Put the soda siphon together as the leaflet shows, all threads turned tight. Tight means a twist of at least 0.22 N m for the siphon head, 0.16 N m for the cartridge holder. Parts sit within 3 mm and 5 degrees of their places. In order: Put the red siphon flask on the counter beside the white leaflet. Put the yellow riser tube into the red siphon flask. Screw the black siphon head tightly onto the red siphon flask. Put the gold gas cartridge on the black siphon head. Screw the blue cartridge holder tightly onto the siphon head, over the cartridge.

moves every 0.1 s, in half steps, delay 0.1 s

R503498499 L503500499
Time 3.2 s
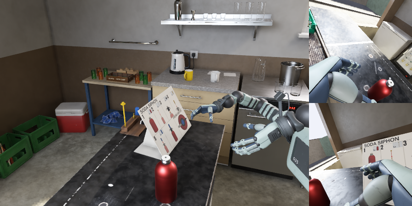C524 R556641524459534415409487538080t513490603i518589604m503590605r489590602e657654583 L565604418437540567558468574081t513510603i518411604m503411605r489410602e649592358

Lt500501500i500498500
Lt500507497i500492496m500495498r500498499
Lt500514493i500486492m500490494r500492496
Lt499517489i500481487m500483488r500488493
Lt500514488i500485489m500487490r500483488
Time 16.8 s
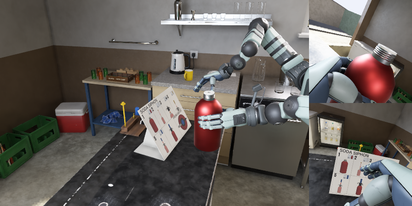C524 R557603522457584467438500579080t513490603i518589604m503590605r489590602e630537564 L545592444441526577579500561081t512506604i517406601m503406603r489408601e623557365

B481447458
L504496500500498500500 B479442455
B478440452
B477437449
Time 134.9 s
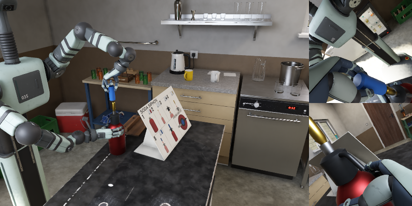C524 R442658534541513590591500458075t515498605i519582605m505589605r491591602e373618452 L442605535500600500600500508022t512478604i520443605m504445605r491464547e410536558

L498500499
L498498499500500500500
hold
L498502499
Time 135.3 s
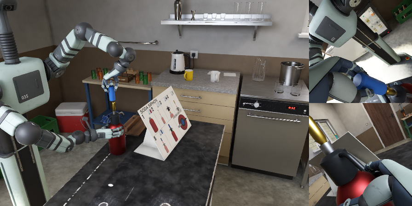C524 R442658534541513590591500458075t515498605i519582605m505589605r491591602e373618453 L442605535500600500600500509022t512478604i520443605m504445605r491464547e410536558

L502506501
L504514501
L502522501
Rt494535498r501490502 L498526499
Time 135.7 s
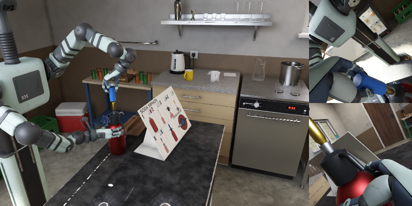C524 R442658534541513590591500458075t515498605i519582605m505589605r491591602e373618453 L443607535500600500600500509022t512478604i520443605m504445605r491464547e412538559

L496526499t504477493i498514496r500499500
L496526499
L498526499
L498526499
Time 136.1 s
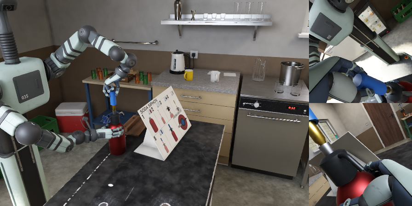C524 R442658534541513590591500458074t515498605i519582605m505589605r491591602e373618453 L443613535500600500600500509022t513479605i520443606m504446605r491464547e415542561

L496526499
L496520499
hold
hold
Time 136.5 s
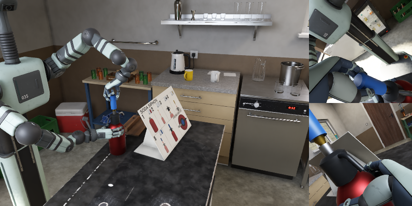C524 R442658534541513590591500458074t515498605i519582605m505589605r491591602e373618453 L443618535500600500600500509022t514479605i520444606m504446605r491463547e417544563

Rt493534497
hold
Lt502476492m500509496
L498502499
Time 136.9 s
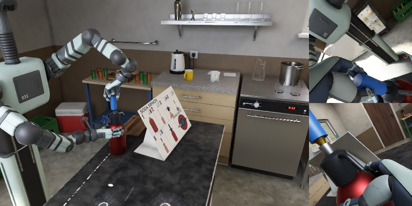C524 R442658534541513590591500458074t515498605i519582605m505589605r491591602e373618453 L443618535500600500600500509022t514479605i520444606m504446605r491463547e417544563

L498508499
L496514499
L496512499
L496510500
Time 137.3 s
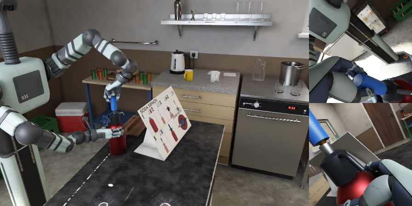C524 R442658534541513590591500458075t514498605i519582605m505589605r491591602e373618452 L443620535500600500600500509022t513479605i520444606m504446605r491463547e418546563

L496510500
L496510499
L499508497t501477492
L498508499
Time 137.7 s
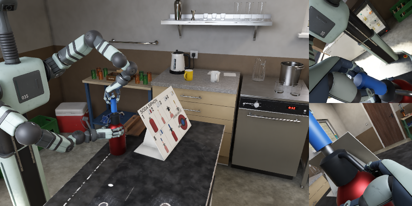C524 R442658534541513590591500458075t514498605i519582605m505589605r491591602e373618452 L443622535500600500600500509022t513479605i520444606m504446605r491463547e419547564

L496508499
L496508499
hold
hold
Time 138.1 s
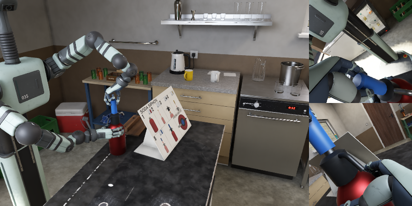C524 R442658534541513590591500458075t513498605i519582605m505589605r491591602e373618452 L443624535500600500600500509022t512479605i520444606m504446605r491463547e420548565

L497502501
hold
hold
Le503512486
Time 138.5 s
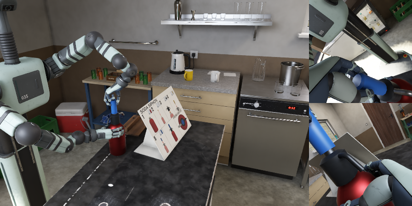C524 R442658533542513590591500458075t513498605i519582605m505589605r490591602e373618452 L443624534500600500600500509022t512479605i520444606m504446605r491463547e420548565

hold
L497502501500506500500
L497504501500536500500
L497504503500570500500
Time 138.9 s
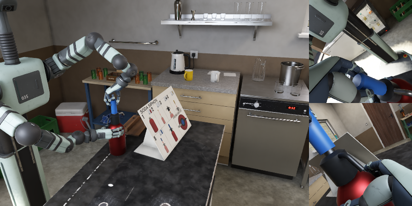C524 R442658534542513590591500458075t513498605i519582605m505589605r490591602e373618452 L443624535500600499600500505022t512479604i520444606m504446605r491463547e418548559

L497502503500590500500
L499504504500600500500
L500504506500606500500
L500502506500608500500
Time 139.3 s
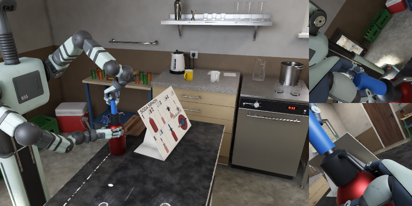C524 R442658533542513590591500458074t513498605i519582605m505589605r490591602e373618452 L443624535500600500581500441022t512479604i520444606m504446605r491463547e405542539

Rt496534498 L500504504500608500500
L500504504498608499500e444470474
L502504505497608501500t504476492e459466501
L502504505499608502500e472462521
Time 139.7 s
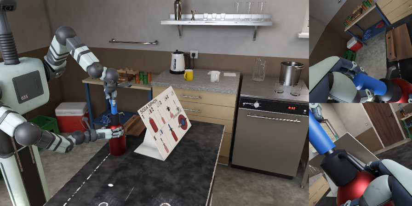C524 R442658533542513590591500458074t513498605i519582605m505589605r490591602e373618452 L443624535500600500516499401022t511479604i520444606m504446605r491463547e393535534

L502504505500608500500e481460538
L503504503500606500500
L503504503500608500500
L502504501500608500500
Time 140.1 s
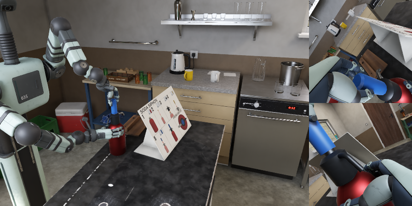C524 R442658533542513590591500458074t513498605i519582605m505589605r490592602e373618452 L443624535500600500441500419022t512479605i520444605m504446605r491463547e387526543

L502504501499608502500e493466566
L500504500499608502500
L500504500497604501500
L498504499497602501500
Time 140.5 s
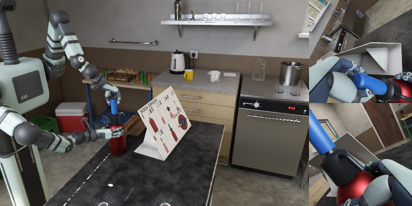C524 R442658533542513590591500458075t513498605i519582605m505589605r490592602e373618452 L444624535500600501401500484022t512479605i520444605m504446605r491463547e387519560

L496504499497600501500
L497506497497598501500e537520624
L497506497499598502500
L495504496499602502500
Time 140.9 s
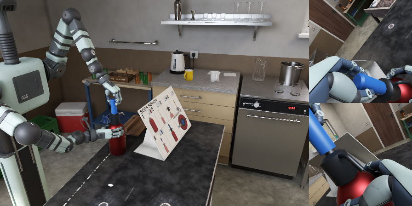C524 R442658533542514590591500458075t514498605i519582605m505589605r490592602e373618452 L444624535500600500415500553022t512479605i520444605m504446605r491463547e394522585

L495504496497608501500
L494504498497610501500
L494504498498608499500
L494504498497608501500
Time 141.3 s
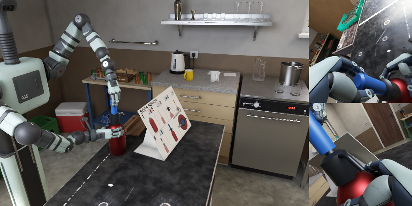C524 R442658534542514590591500458075t514498605i519582605m505589605r490592602e373618452 L444624535500600500476500597022t512479605i520444605m504446605r491463547e402531596

L494502498499608502500
L494502500499608502500
L494502500500608500500
L495502502498608499500
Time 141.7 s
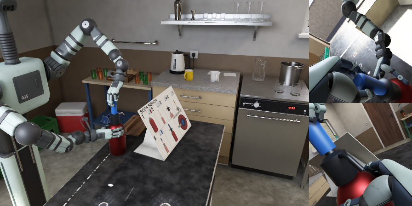C524 R442658534541513590591500458075t514498605i519582605m505589605r490592602e373618452 L444624535500600500552500585022t512479605i520444606m504446605r491463547e411537585

L495502502499606502500
L497502503499608502500
L497502503499608502500
L497502503500606500500
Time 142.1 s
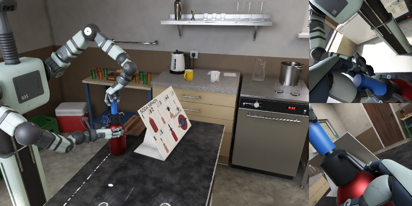C524 R442658534541513590591500458075t514498605i519582605m505589605r490592602e373618452 L443624535500600499597500523022t512479605i520444606m504446605r491463547e416541567

L499504504500606500500
L499504504500606500500
L500502504500594500500
L500502504502556501500
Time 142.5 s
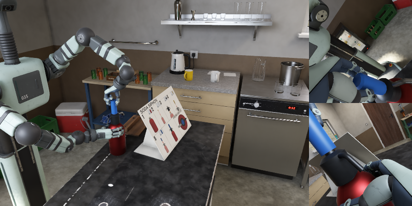C524 R442658534541513590591500458075t514498605i519582605m505589605r490592602e373618452 L443624535500600499586499449022t512479604i520444606m504446605r491463547e409543544

hold
hold
L500502504
Lt503484496i499509497m500506498
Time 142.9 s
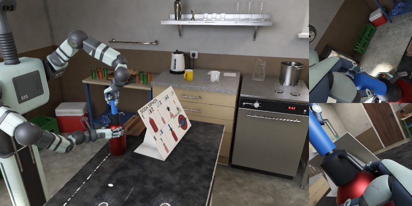C524 R442658534541513590591500458074t514498605i519582605m505589605r490592602e373618452 L443624535500600500577500436022t512479604i520444606m504446605r491463547e407543541

Rt497534498 Lt501496500i500502500m500501500
Lt500501500i500499500m500499500
hold
Lt500501500i500499500m500499500
Li500499500
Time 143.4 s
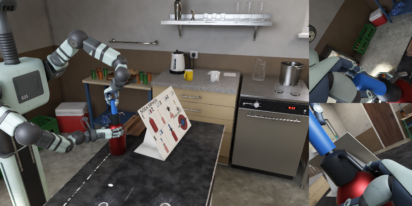C524 R442658534541513590591500458074t514499605i519582605m505589605r490591602e373618452 L443624535500600500577500436026t512482605i520442606m504444605r491463547e407543541

Lt500503500i500496500m500497500
Lt501505500i500494500m500492500r500501503
Lt501504500m501492500r500502505
Lt501502500m501495500r500502506
Lm501499500r500501505
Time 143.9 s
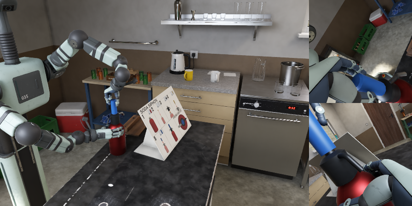C524 R442658534541513590591500458074t514499605i519582605m505589605r490591602e373618452 L443625535500600500577500436037t512486605i520436606m505436605r491465551e407543541

Lt500499500r500501503
L498500499500488500500
L500498500500450500500r500500501
L501496503500412500500
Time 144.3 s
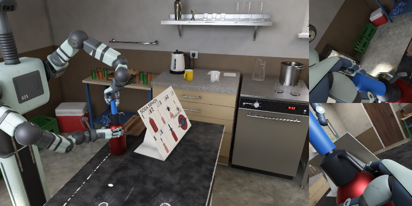C524 R442658533541513590591500458074t515499605i519582605m505589605r490591602e373618452 L443625535500600500582500442037t513485605i520436606m505436605r491466555e411543547

Rt495534498 L500496504500396500500
L497498503500394500500
L496498499501396498500
L496498499501396498500
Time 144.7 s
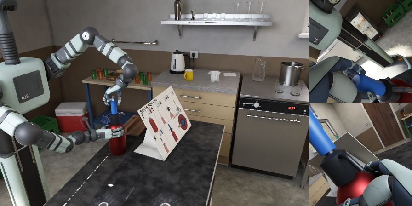C524 R442658534541513590591500458074t515499605i519582605m505589605r490591602e373618452 L443624535500600500599500515036t513485605i520436606m505436605r491466555e416541570

L496500499500398500500e483482592
L496500499500396500500
Rt494534497 L498500499500396500500
L498498499501396498500
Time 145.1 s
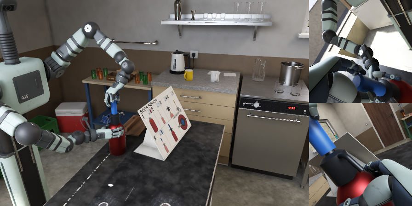C524 R442658534541513590591500458074t515499605i519582605m505589605r490591602e373618452 L443624535500600500559500581036t513485605i520436606m505436605r491466555e410536589

L499500497503396499500
L499500497502396501500
L499500497500396500500
L499498497501396498500
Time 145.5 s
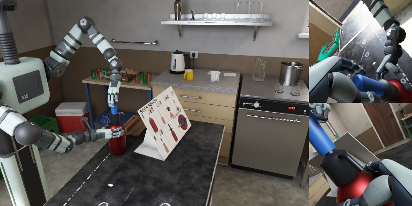C524 R442658534541513590591500458074t515499605i519582605m505589605r490591602e373618452 L443624535499600500485500599036t513485605i520436606m505436605r491466555e401530597

Rt493533497 L501498498503396499500
L501500498503396499500
L501500498501396498500e480468415
L501500498501398498500e498488422
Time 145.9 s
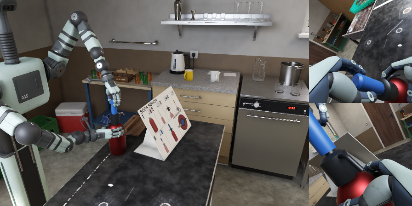C524 R442658534542513590591500458074t515499605i519582605m505589605r490591602e373618452 L443624535500600501420499561036t513485605i520436606m505436605r491466555e394522584

L502498501501398498500e506498412
L503496503501398498500
L502498501501394498500
L500498500501394498500
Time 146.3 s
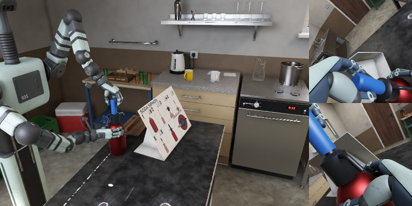C524 R442658534542513590591500458074t514499605i519582605m505589605r490591602e373618452 L443624535500600500400500491036t513485605i520436606m505436605r491466555e392522562

L500498500501392498500e505530410
Rt492533497m500489501r502490503 L501500503501394498500
L499500502500394500500
L499500502500394500500
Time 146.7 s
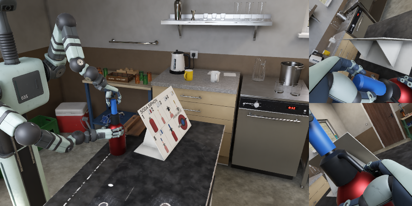C524 R442658534541513590591500458074t514499605i519582605m505589605r491592602e373618452 L444624535500600500437500423036t512485605i520436606m505436605r491466555e394529546

L497500501500394500500
L497500501502394501500
L497500501502394501500
L497500501500396500500e530554469
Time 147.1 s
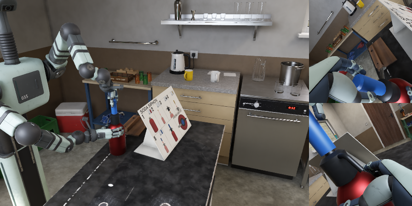C524 R442658534542513590591500458074t514499605i519582605m505589605r491592602e373618452 L443624535500600500511500401036t512485605i520436606m505436605r491466555e402540537

L497500501500396500500e524544482
L497500501500396500500
L497500501500396500500e544528535
L499500504500396500500e552510574
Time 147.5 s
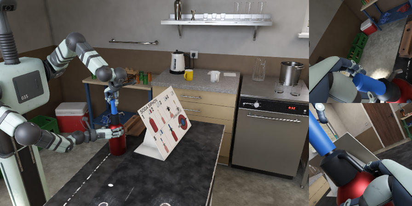C524 R442658533541513590591500458074t514499605i519582605m505589605r491592602e373618452 L443624535500600500578500437036t512485605i520436606m505436605r491466555e409548539

L496500505500396500500e559506611
L497500503500402500500e559516635
L497498501500438500500
L497496501500476500500
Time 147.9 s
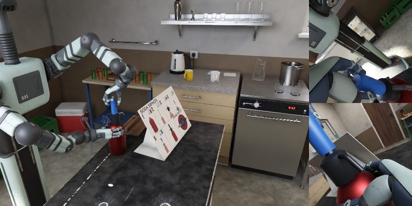C524 R442658534542513590591500458074t514499605i519582605m505589605r491592602e373618452 L444624535500600499600500504036t513485605i520436606m505436605r491466555e420550563

hold
hold
hold
hold
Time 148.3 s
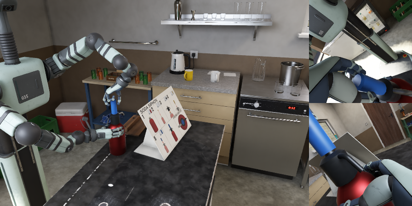C524 R442658534541513590591500458074t514499605i519582605m505589605r491592602e373618452 L443624535500600500600500509036t512485605i520436606m505436605r491466555e421550563

hold
L496500499t500498500i500503500m500501500e501508486
L495500496t500494500i500507500m500505500e503508488
Le501504492
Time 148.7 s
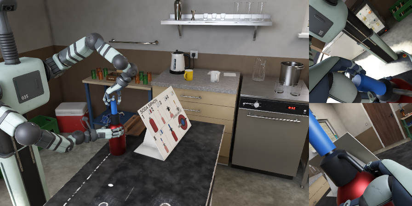C524 R442658534541513590591500458074t514499605i519582605m505589605r491592602e373618452 L443624535500600500600500508034t513484605i520437606m505437605r491466555e421551562

L496500499500506500500t500494500i500507500m500505500
L497502501500536500500t500499499i500503499m500505500e476482441
L497502501500568500500t500494499i499504499m500501500
L496500499500588500500t501486496i499508497m500504498r500500498
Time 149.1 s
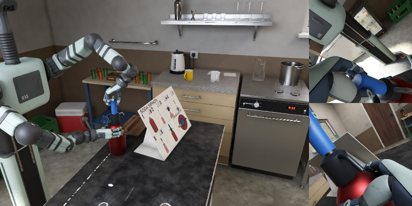C524 R442658534541513590591500458074t514499605i519582605m505589605r491592602e373618452 L443624535500600500599500490026t513481605i520442606m505443605r491466555e416547552

L498500499500598500500t502478494i498512497m500507497
L499498502500602500500t502477492i498513496m499509496r500500498
L499498502498600499500i498514496r500500498
L499500504498600499500t501479493i499515496r500500498
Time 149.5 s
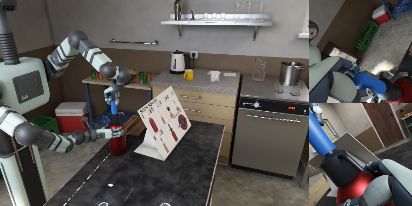C524 R442658534541513590591500458074t514499605i519582605m505589605r491592602e373618452 L443624534500600500567500426022t513477604i519442606m505443604r491466553e402541536

L499500502500602500500r500500498
L499500502500602500500r500500498e455468495
L500500500498602499500t502483495i498512497m501506498r500500498e474464522
L502500501497602501500t502486496i498511497m501505498r500499498e483460538
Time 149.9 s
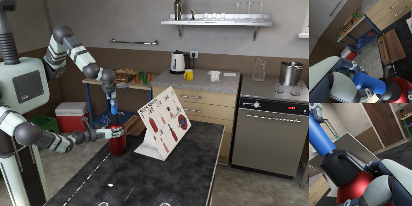C524 R442658533541513590591500458074t514499605i519582605m505589605r491592602e373618452 L443624534500600500498500400022t512477604i521443606m504444604r491466551e392533535

L502498501500602500500t502488497i498510498m501504499r500499498
Rt491533497i498487501 L500500500500602500500r500499498
L501500498498604499500r500499498
L501500498497602501500
